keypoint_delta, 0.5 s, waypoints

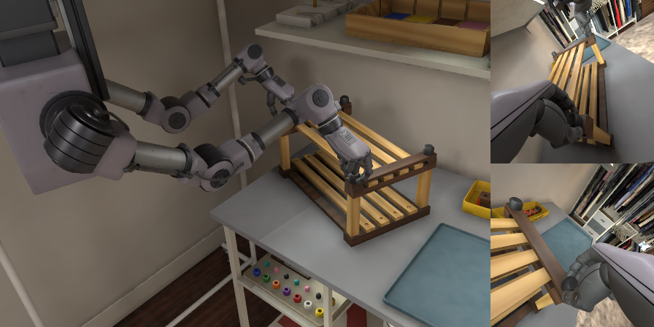R 212 695 987, 1 100 1, 76 0 -65, 23, tips 14 28 124, 22 65 125, 5 65 125, -12 43 56, -28 40 51. L 48 696 1349, 1 100 1, -84 0 54, 23, tips 15 -28 124, 22 -66 125, 5 -65 125, -12 -43 56, -28 -39 51. Base. Camera 924, -6 54 84, 99 11 0

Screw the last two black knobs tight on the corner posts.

R499500500486499492512499507t500496500i500505500m500505500r500499500l500499501 L501500499486500491510500509t500504500i500496500m500495500r500501500l500501501 B501500500
